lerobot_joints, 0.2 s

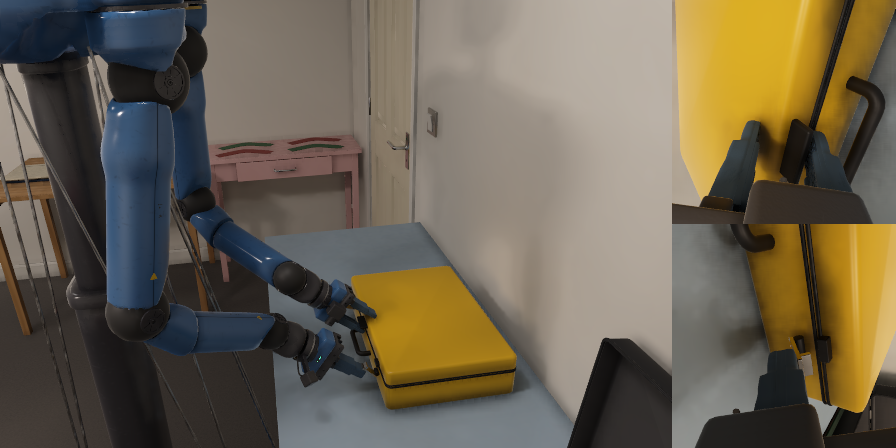R joints -39 -20 82 -67 -33 -2, 397 -107 60, 82 0 -58, 58 0 82, 0. L joints -44 -10 83 -51 -45 -16, 443 31 93, 78 0 -62, -62 -1 -78, 38. Torso joints 839. Base. Camera 225 -1051 831, 13 91 -40, 99 -16 -4
{"right_j1.pos": -38.5, "right_j2.pos": -20.0, "right_j3.pos": 82.2, "right_j4.pos": -67.3, "right_j5.pos": -33.5, "right_j6.pos": -1.9, "right_grip.pos": 0, "left_j1.pos": -44.4, "left_j2.pos": -10.3, "left_j3.pos": 83.5, "left_j4.pos": -51.5, "left_j5.pos": -44.6, "left_j6.pos": -16.4, "left_grip.pos": 41, "t1.pos": 838.9, "forward.pos": 0.0, "left.pos": 0.0, "turn_left.pos": 0.0}

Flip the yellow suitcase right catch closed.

{"right_j1.pos": -37.6, "right_j2.pos": -20.3, "right_j3.pos": 83.5, "right_j4.pos": -65.8, "right_j5.pos": -33.2, "right_j6.pos": -4.3, "right_grip.pos": 1, "left_j1.pos": -43.9, "left_j2.pos": -9.9, "left_j3.pos": 82.7, "left_j4.pos": -49.7, "left_j5.pos": -44.3, "left_j6.pos": -17.8, "left_grip.pos": 38, "t1.pos": 838.5, "forward.pos": 0.0, "left.pos": -0.1, "turn_left.pos": 0.0}
